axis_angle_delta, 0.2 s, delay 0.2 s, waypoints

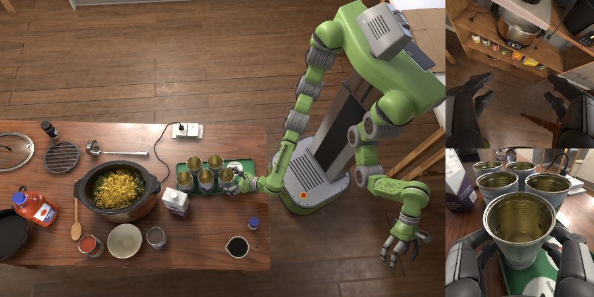R 645 -8 56, 59 -63 -50, -73 -68 0, 62, tips 19 -38 146, 18 39 147, -18 42 146, -18 -40 146. L 281 626 303, 38 60 -70, 92 -17 35, 91, tips 18 54 146, 18 -53 147, -18 -54 147, -18 54 146. Base. Camera 933 491 1551, -21 -39 -90, -89 46 1

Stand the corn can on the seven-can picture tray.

right position: 0.0 0.0 0.0; gripper: 6.6; thumb: 0.0 -0.2 0.0; index: 0.0 0.2 0.0; middle: 0.0 0.2 0.0; ring: 0.0 -0.3 0.0
left position: 0.0 0.0 0.0; rotation: -0.51 -0.33 -0.79 0.2; gripper: 9.0; thumb: 0.0 0.0 0.0; middle: 0.0 0.0 0.0
base: 0.0 0.1 0.0
